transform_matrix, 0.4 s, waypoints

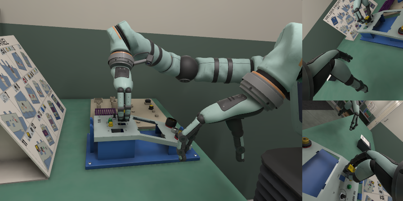R 645 -74 97, -1 0 -100, 6 100 0, 17, tips 13 25 104, 20 55 105, 6 55 105. L 503 133 103, 0 0 -100, -99 15 0, 81, tips 13 10 103, 17 -88 105, 3 -88 105. Base. Camera 661 447 294, -15 -94 -29, -99 13 7
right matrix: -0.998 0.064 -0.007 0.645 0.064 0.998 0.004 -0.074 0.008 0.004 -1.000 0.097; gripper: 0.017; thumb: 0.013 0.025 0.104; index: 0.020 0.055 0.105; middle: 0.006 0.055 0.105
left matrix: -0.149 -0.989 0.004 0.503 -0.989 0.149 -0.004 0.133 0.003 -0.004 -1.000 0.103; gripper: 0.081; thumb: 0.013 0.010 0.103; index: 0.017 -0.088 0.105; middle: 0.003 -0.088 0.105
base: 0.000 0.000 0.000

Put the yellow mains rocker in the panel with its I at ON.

right matrix: -0.994 -0.106 -0.001 0.661 -0.106 0.994 -0.001 -0.051 0.002 -0.001 -1.000 0.096; gripper: 0.003; thumb: 0.015 0.040 0.099; index: 0.019 0.046 0.103; middle: 0.005 0.047 0.102
left matrix: -0.142 -0.990 0.002 0.503 -0.990 0.142 0.000 0.133 0.000 -0.002 -1.000 0.103
